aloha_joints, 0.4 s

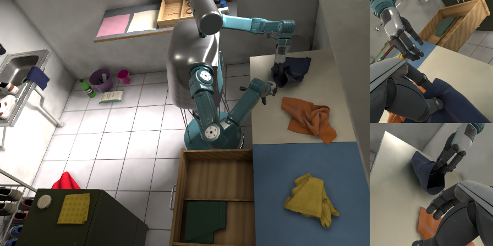R joints 63 78 -38 132 97 -68 -7, 408 -246 961, 1 0 -100, 54 84 0, 51, tips 15 14 125, 21 79 125, 4 80 125. L joints 78 7 -50 87 84 -88 -34, 472 -62 955, -1 -7 -100, 22 97 -7, 0, tips 18 -44 122, 22 -58 126, 2 -50 123. Torso joints 217. Base. Camera 355 -1178 2121, -25 55 -79, 97 10 -24
[1.360, 0.123, -0.874, 1.523, 1.475, -1.537, -0.585, 0.00, 0.018, -0.044, 0.122, 0.022, -0.058, 0.126, 0.002, -0.050, 0.123, 1.099, 1.363, -0.661, 2.301, 1.701, -1.189, -0.118, 0.53, 0.015, 0.014, 0.125, 0.021, 0.079, 0.125, 0.004, 0.080, 0.125, 0.217, 0.000, 0.000, 0.000]

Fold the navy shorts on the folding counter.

[1.342, 0.072, -0.939, 1.511, 1.421, -1.520, -0.577, 0.00, 0.021, -0.078, 0.102, 0.019, -0.028, 0.111, 0.005, -0.041, 0.118, 1.098, 1.364, -0.661, 2.301, 1.702, -1.188, -0.119, 0.53, 0.015, 0.014, 0.125, 0.021, 0.079, 0.125, 0.004, 0.080, 0.125, 0.217, 0.000, 0.000, 0.000]
